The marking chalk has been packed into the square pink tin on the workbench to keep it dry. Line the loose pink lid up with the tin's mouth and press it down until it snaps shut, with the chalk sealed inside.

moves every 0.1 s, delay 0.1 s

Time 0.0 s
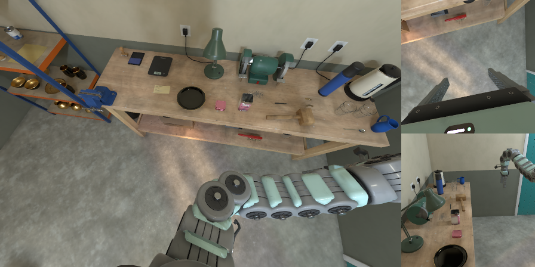C569 R638667258500600500599500484110e585600245

hold
R500503500
R500509500e500509500
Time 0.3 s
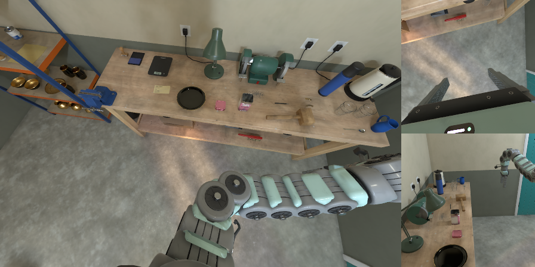C569 R638667258500600500599500484110e585600245

R500518500e500518500
R499525500e500524500
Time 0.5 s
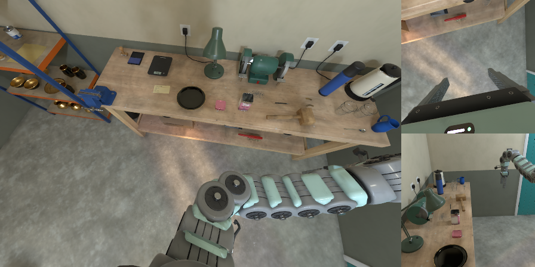C569 R638667258500600500599500484110e585599245

R500526500e499524500
R500525500e499524500
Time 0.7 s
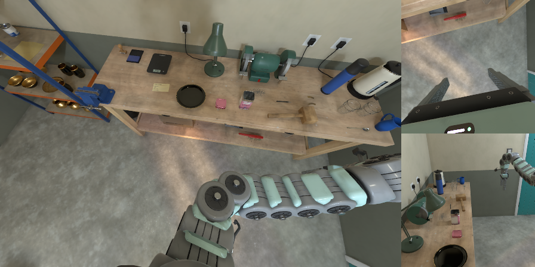C569 R638668258500600500599500484110e585599245

R500523500e500523500
R500518500e500520500
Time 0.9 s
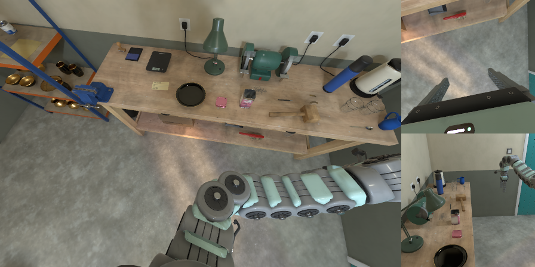C569 R638669258500600500599500484110e585599245

R500510500e500514500
Re500505500
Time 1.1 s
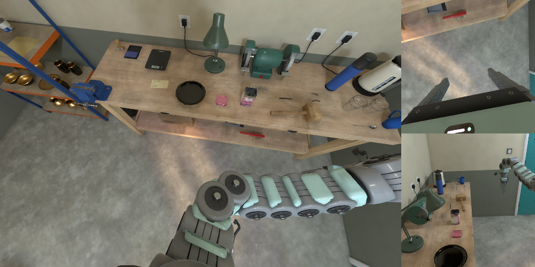C569 R638667258500600500599500484110e585599245

hold
hold
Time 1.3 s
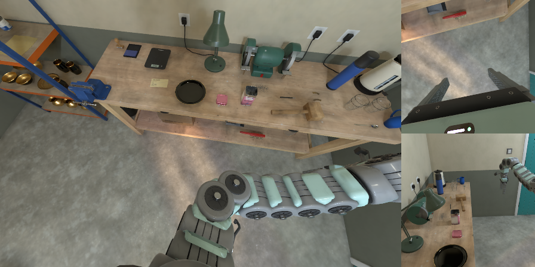C569 R638666258500600500599500484110e585600245

hold
hold
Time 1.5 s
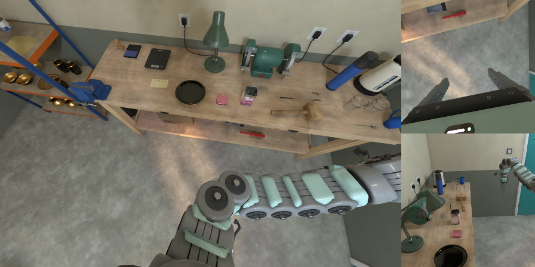C569 R638667258500600500599500484110e585600245

R498502510501500500500
R496503522502500500500
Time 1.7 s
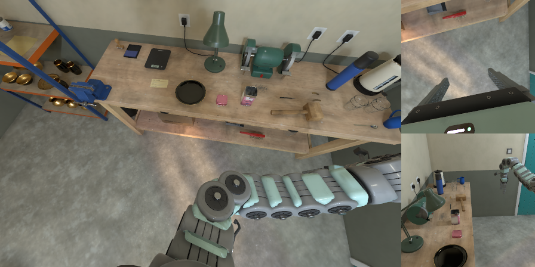C569 R638667259500600500599500484110e585600245

R492504534504500499500
R489504541505500499500e491505513
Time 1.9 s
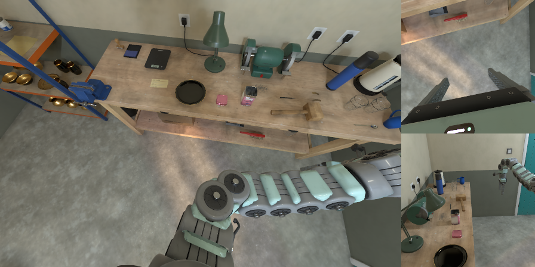C569 R637668264500600502599500484110e585600247

R483505546505500499500e490511508
R481505548506500499500e493516501
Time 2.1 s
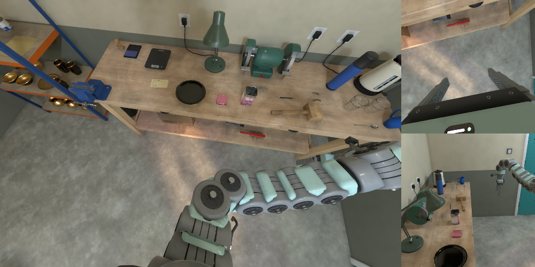C569 R634668274501600506599500484110e583601250

R475508548506500499500e494521495
R472508547506500499500e497525491
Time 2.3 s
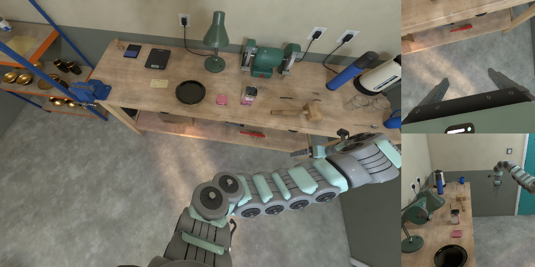C569 R629670284502600510599500484110e581604251

R468508545507499499500e497522495
R467507545507499500500e492518500
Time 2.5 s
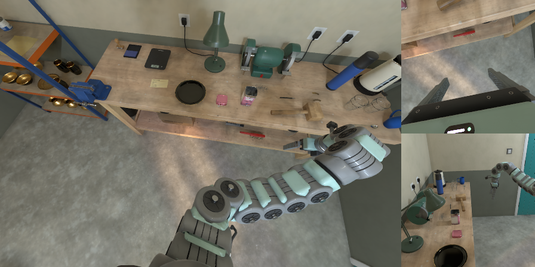C569 R623671294503599513599499484110e580609250

R466507544507500500500
R466506543507500500500
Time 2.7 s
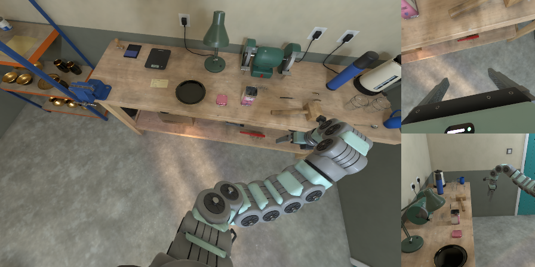C569 R616673303504598518599499484110e579612250

R465507541507500500500
R464507542507500499500
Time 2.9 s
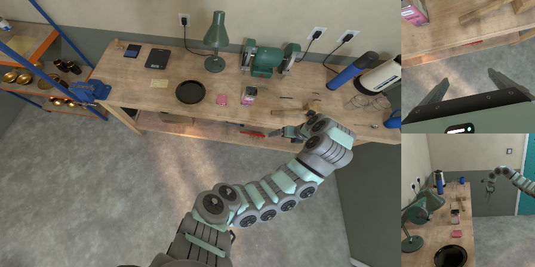C569 R609674312504597522599500484110e576615252

R463507540507500499500
R463506540507500499500
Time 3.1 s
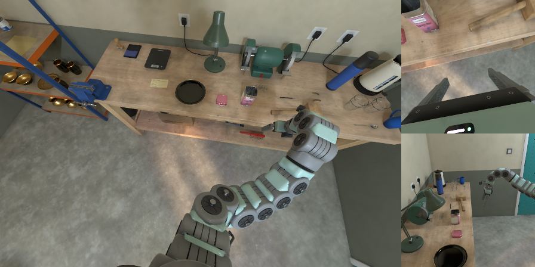C569 R601676320505596526599499484110e573618254

R463505540507500499500e482511512
R461507539507500500500
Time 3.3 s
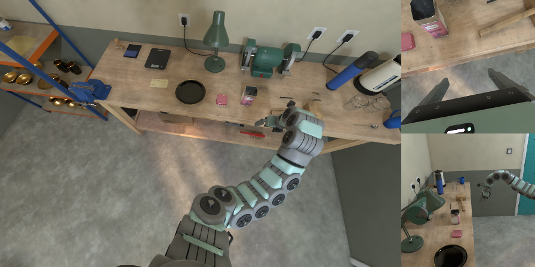C569 R593676329506595531599499484110e569621257

R461509537506499500500
R461507538507499499500
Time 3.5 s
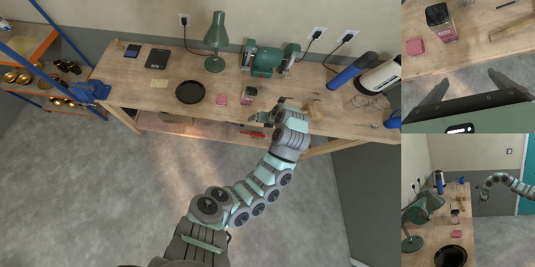C569 R585678337506594535599500484110e565623260

R461505538507500499500e478509515
R461506536506500499500
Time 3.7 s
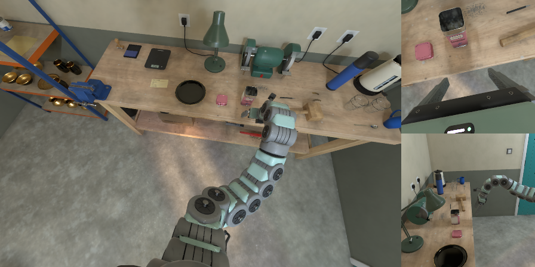C569 R577679345506592540599500484110e561626264

R460505537507500499500
R460506536507500498500
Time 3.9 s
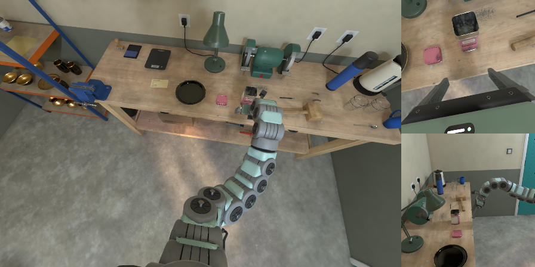C569 R568681353507590543599500484110e556628268

R459507535505500499500
R459506535504500499500
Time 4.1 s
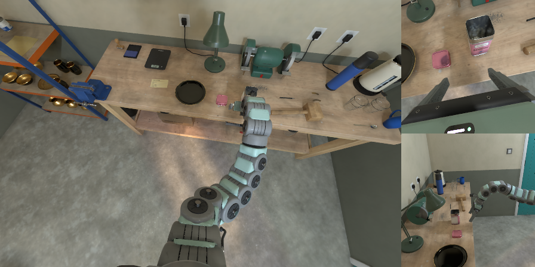C569 R560682361507588547599500484110e550631272

R463505531
R468506525
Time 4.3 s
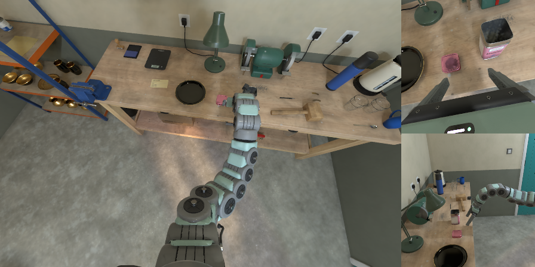C569 R551683368508587549599500484110e543632277

R474505520
R479503517
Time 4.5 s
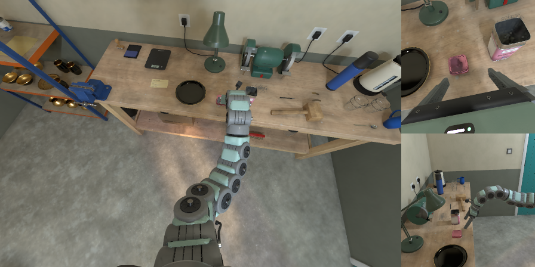C569 R545685373508587549599500484110e537633282

R485501513
R489501510
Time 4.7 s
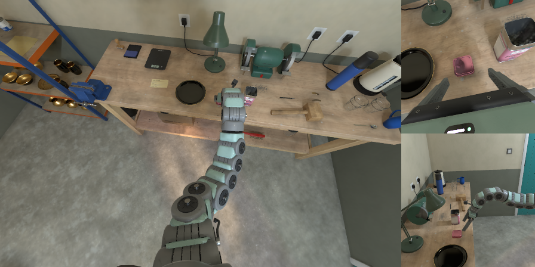C569 R540685376508587549599500484110e533633285

R493501505
R496501503
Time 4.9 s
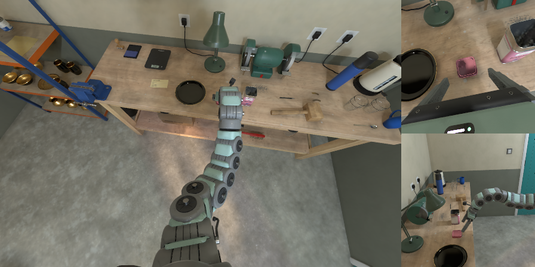C569 R538686378508587549599500484110e530633287

hold
R499501501
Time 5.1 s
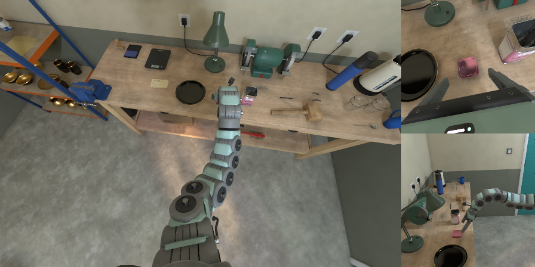C569 R538686379508587549599500484110e529633288

hold
hold
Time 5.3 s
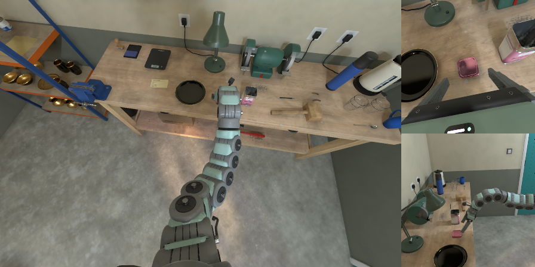C569 R538686379508587549599500484110e529633288

hold
R501505505500500500496
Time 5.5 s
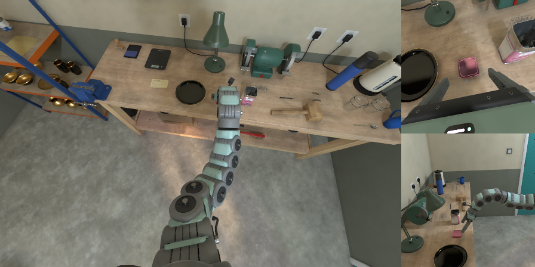C569 R538686379508587549599500484110e529633288

R502510510500500500489
R502513516
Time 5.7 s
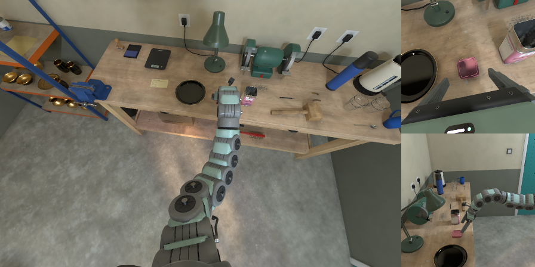C569 R538687380508587549599500484110e529633289

R504517518500500500486
R504522520
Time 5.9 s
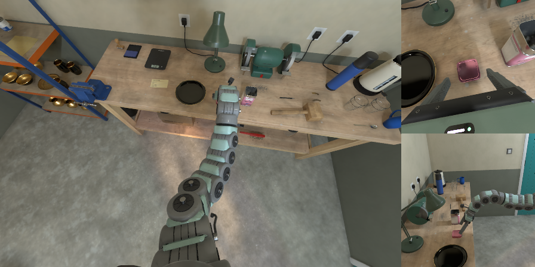C569 R539691384508587549599500484097e526633292

R504527518
R502524512
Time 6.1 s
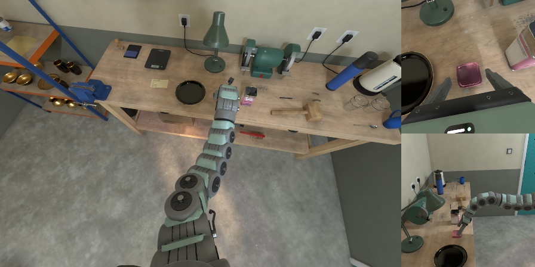C569 R540696388507587549599501484096e524633296

R501515507
R501510502
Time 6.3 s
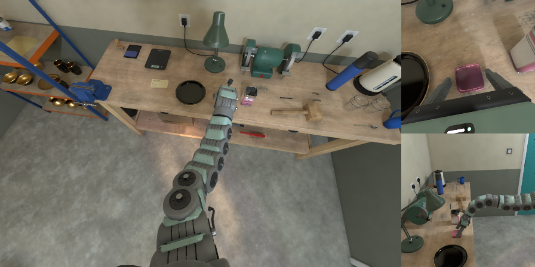C569 R540700390507587549599501484096e521632300

R500506501
R500502502
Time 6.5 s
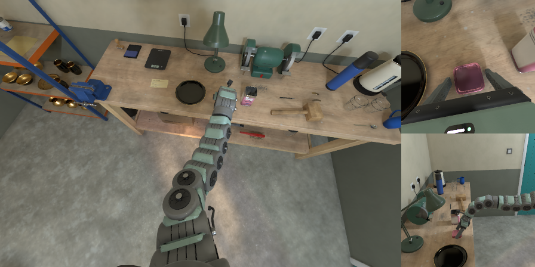C569 R540702390508587549599500484096e520633301

hold
hold
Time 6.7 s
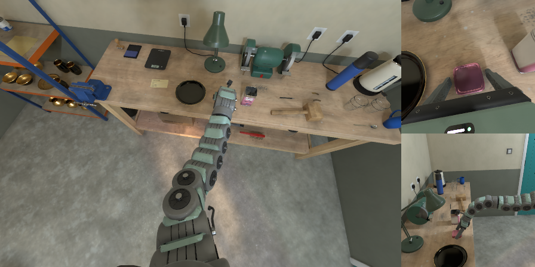C569 R540703391508587549599500484096e520633301

R500499500500500500472
hold
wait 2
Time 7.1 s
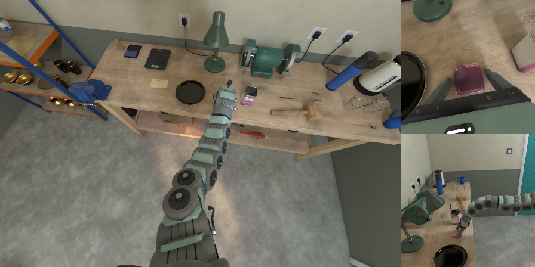C569 R540702391508587549599500484096e520633301

hold
hold
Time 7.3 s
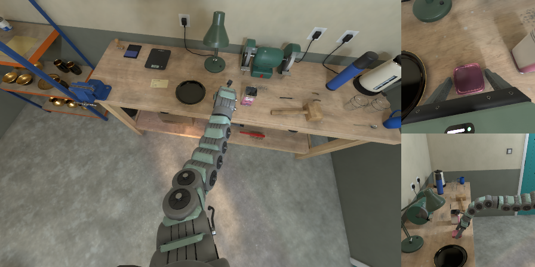C569 R540702391508587549599500484088e520633301

hold
hold
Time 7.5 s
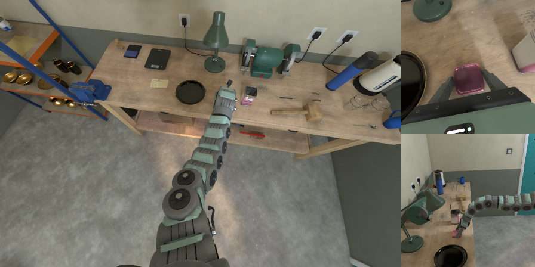C569 R540702391508587549599500484081e520633301

hold
hold
R501492500
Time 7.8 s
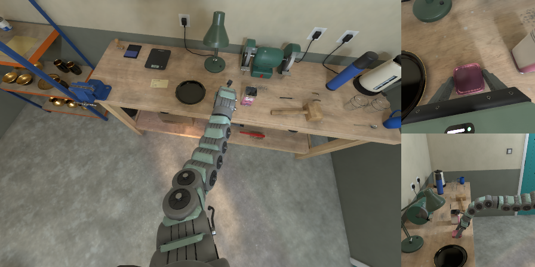C569 R540702391508587549599500484080e520633301

R502483500
R504472500
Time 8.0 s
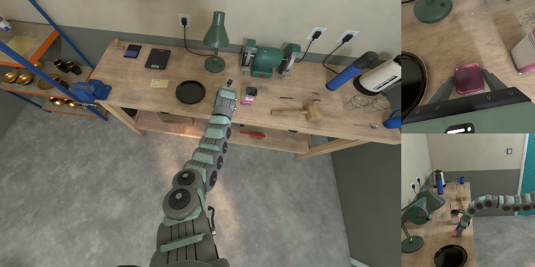C569 R540700391508587550599500484080e520633301

R506465499499500500500
R510456500498500499500e506474505
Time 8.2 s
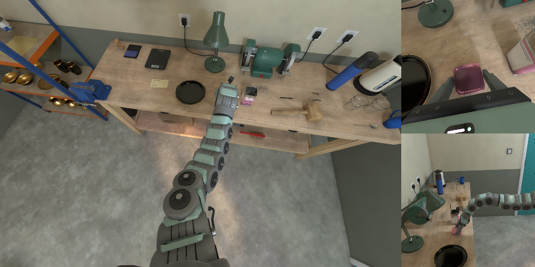C569 R541694391508587549599500484080e521631300

R514453500497500499500e504465509
R522455499497500499500e507463513
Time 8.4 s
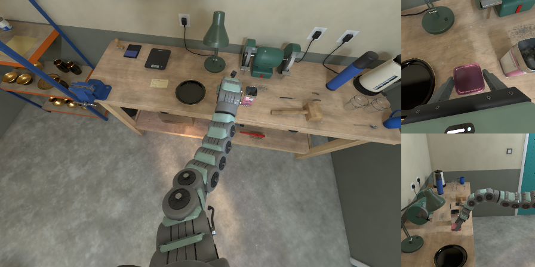C569 R543684391509587549599499484080e523626301

R532460499496500498500e510464514
R542470498496500498500e514466515
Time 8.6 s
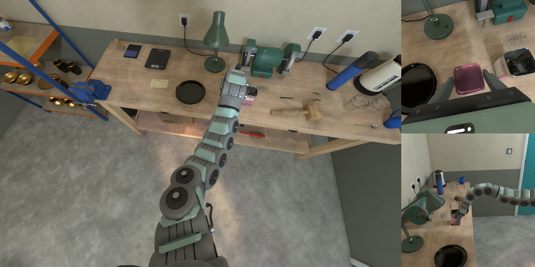C569 R548674391510588547599498484080e524619303

R547478499497500498500
R546489498497500498500
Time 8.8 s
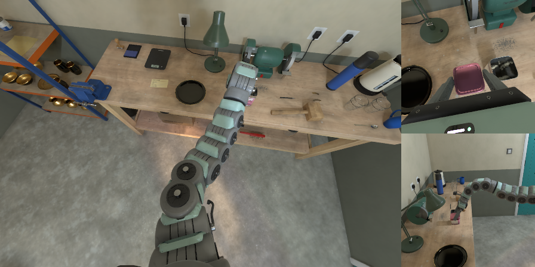C569 R557669391511589545599496485080e527612306

R542496498
R537498499499500499500
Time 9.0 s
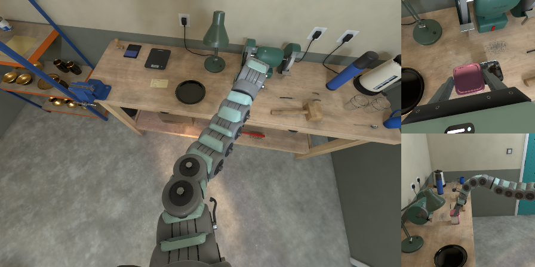C569 R566667390511589543599495485080e531605309

R532501498499501499500
R524501499
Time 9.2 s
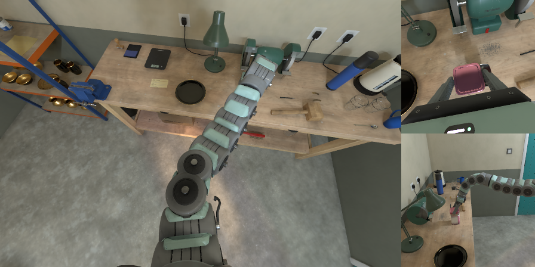C569 R574667390512590543599494485080e535601311

R518500500
R513500499
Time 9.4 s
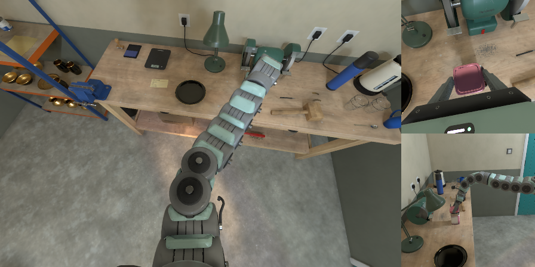C569 R579667390513590542599493484080e539598312

R509500500
R504501500
